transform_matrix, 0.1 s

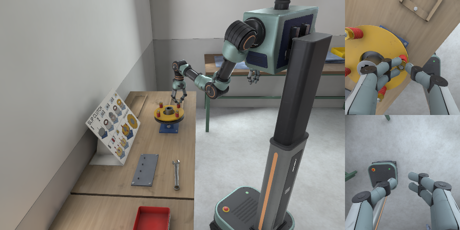R 363 -322 1040, 0 0 -100, 0 -100 0, 22, tips 0 -20 145, 12 19 146, -12 19 147. L 533 210 1002, 1 6 -100, -25 -97 -6, 6, tips 0 13 145, 12 -10 146, -12 -12 146. Base. Camera -561 1053 1699, 70 -51 -50, -60 -80 -4
right matrix: 1.000 0.003 -0.001 0.363 0.003 -1.000 0.004 -0.322 0.000 -0.004 -1.000 1.040; gripper: 0.022; thumb: 0.000 -0.020 0.145; index: 0.012 0.019 0.146; middle: -0.012 0.019 0.147
left matrix: 0.967 -0.253 0.010 0.533 -0.253 -0.965 0.062 0.210 -0.006 -0.063 -0.998 1.002; gripper: 0.006; thumb: 0.000 0.013 0.145; index: 0.012 -0.010 0.146; middle: -0.012 -0.012 0.146
base: 0.000 0.000 0.000

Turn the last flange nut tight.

right matrix: 1.000 0.003 0.001 0.362 0.003 -1.000 0.003 -0.322 0.001 -0.003 -1.000 1.040; index: 0.012 0.018 0.146
left matrix: 0.729 -0.684 0.026 0.531 -0.684 -0.728 0.046 0.211 -0.012 -0.051 -0.999 1.001; gripper: 0.000; thumb: 0.000 -0.001 0.139; index: 0.012 0.002 0.141; middle: -0.012 -0.002 0.142
